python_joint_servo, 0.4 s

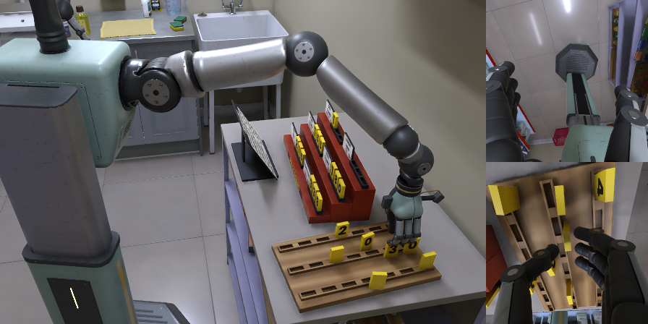R joints -5 109 -113 64 36 41 -88, -23 -842 104, 0 -1 -100, -96 -26 1, 20, tips 0 -20 145, 23 18 147, 0 18 147, -23 18 147. L joints 156 33 -116 121 -75 53 -98, 382 151 433, 0 0 -100, 0 -100 0, 126, tips 0 76 145, 23 -74 147, 0 -74 147, -23 -74 147. Torso joints 792. Base. Camera -849 -524 890, 82 8 -57, 9 -100 0
right.servo_j([-0.088, 1.911, -1.964, 1.120, 0.622, 0.713, -1.537])
right.gripper.move(0.020)
right.move_thumb(0.000, -0.020, 0.145)
right.move_index(0.023, 0.018, 0.147)
right.move_middle(0.000, 0.018, 0.147)
right.move_ring(-0.023, 0.018, 0.147)
left.servo_j([2.727, 0.582, -2.019, 2.114, -1.305, 0.928, -1.704])
left.gripper.move(0.126)
left.move_thumb(0.000, 0.076, 0.145)
left.move_index(0.023, -0.074, 0.147)
left.move_middle(0.000, -0.074, 0.147)
left.move_ring(-0.023, -0.074, 0.147)
torso.move(0.792)
base.move(0.000, 0.000, 0.000)

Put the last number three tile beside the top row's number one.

right.servo_j([-0.078, 1.858, -1.971, 1.092, 0.610, 0.688, -1.537])
left.servo_j([2.728, 0.581, -2.018, 2.114, -1.305, 0.929, -1.702])
